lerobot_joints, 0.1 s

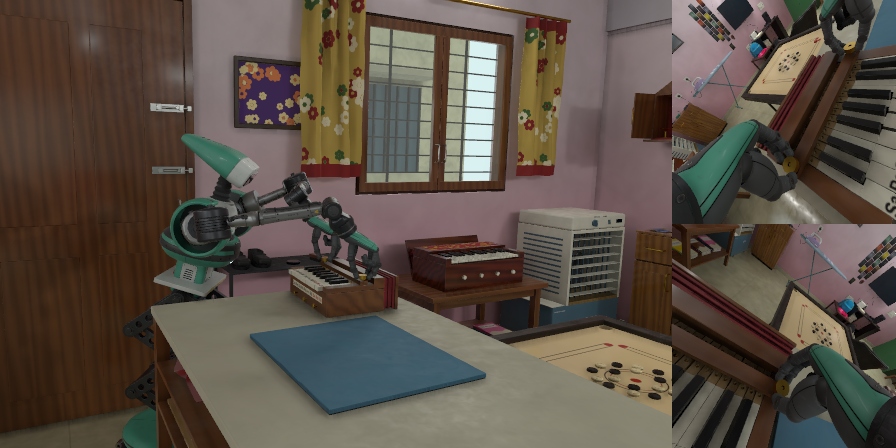R joints 132 69 -108 80 107 -63 -15, 615 -402 116, -1 0 -100, 92 39 -1, 18, tips 15 31 124, 24 62 125, 6 65 125, -10 40 64, -21 39 57. L joints 129 0 -95 90 76 -82 87, 492 -160 121, 2 0 -100, -100 9 -2, 20, tips 15 -26 124, 24 -62 126, 6 -62 125, -10 -40 66, -21 -39 60. Torso joints 146. Base. Camera 622 -1917 466, -6 99 -13, 100 6 2
{"right_j1.pos": 131.6, "right_j2.pos": 69.1, "right_j3.pos": -108.4, "right_j4.pos": 80.1, "right_j5.pos": 106.7, "right_j6.pos": -63.0, "right_j7.pos": -14.5, "right_grip.pos": 19, "right_thumb_x.pos": 15.1, "right_thumb_y.pos": 30.6, "right_thumb_z.pos": 123.8, "right_index_x.pos": 23.8, "right_index_y.pos": 62.1, "right_index_z.pos": 125.0, "right_middle_x.pos": 6.4, "right_middle_y.pos": 64.9, "right_middle_z.pos": 125.2, "right_ring_x.pos": -10.0, "right_ring_y.pos": 40.3, "right_ring_z.pos": 63.9, "right_little_x.pos": -21.2, "right_little_y.pos": 39.2, "right_little_z.pos": 57.3, "left_j1.pos": 129.0, "left_j2.pos": -0.1, "left_j3.pos": -94.8, "left_j4.pos": 90.4, "left_j5.pos": 76.2, "left_j6.pos": -82.2, "left_j7.pos": 87.5, "left_grip.pos": 21, "left_thumb_x.pos": 15.3, "left_thumb_y.pos": -26.5, "left_thumb_z.pos": 124.1, "left_index_x.pos": 24.4, "left_index_y.pos": -61.9, "left_index_z.pos": 126.3, "left_middle_x.pos": 6.2, "left_middle_y.pos": -61.8, "left_middle_z.pos": 124.8, "left_ring_x.pos": -9.8, "left_ring_y.pos": -40.3, "left_ring_z.pos": 66.1, "left_little_x.pos": -21.0, "left_little_y.pos": -39.1, "left_little_z.pos": 59.6, "t1.pos": 145.6, "forward.pos": 0.0, "left.pos": 0.0, "turn_left.pos": 0.0}

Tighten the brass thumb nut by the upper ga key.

{"right_j1.pos": 135.9, "right_j2.pos": 70.4, "right_j3.pos": -112.5, "right_j4.pos": 90.3, "right_j5.pos": 86.1, "right_j6.pos": -63.0, "right_j7.pos": 23.4, "right_grip.pos": 2, "right_thumb_x.pos": 16.0, "right_thumb_y.pos": 42.9, "right_thumb_z.pos": 120.1, "right_index_x.pos": 22.9, "right_index_y.pos": 56.4, "right_index_z.pos": 123.0, "right_middle_x.pos": 5.4, "right_middle_y.pos": 56.9, "right_middle_z.pos": 122.2, "right_ring_x.pos": -10.0, "right_ring_y.pos": 40.2, "right_ring_z.pos": 60.9, "right_little_x.pos": -20.2, "right_little_y.pos": 40.2, "right_little_z.pos": 55.3, "left_j1.pos": 125.1, "left_j2.pos": 7.5, "left_j3.pos": -92.5, "left_j4.pos": 94.8, "left_j5.pos": 77.1, "left_j6.pos": -69.5, "left_j7.pos": 63.4, "left_grip.pos": 2, "left_thumb_x.pos": 16.2, "left_thumb_y.pos": -40.5, "left_thumb_z.pos": 121.1, "left_index_x.pos": 22.4, "left_index_y.pos": -53.9, "left_index_z.pos": 123.4, "left_middle_x.pos": 6.2, "left_middle_y.pos": -55.8, "left_middle_z.pos": 122.8, "left_ring_x.pos": -9.8, "left_ring_y.pos": -40.3, "left_ring_z.pos": 63.1, "left_little_x.pos": -21.0, "left_little_y.pos": -39.1, "left_little_z.pos": 57.6, "t1.pos": 146.7, "forward.pos": 0.0, "left.pos": -0.1, "turn_left.pos": 0.0}
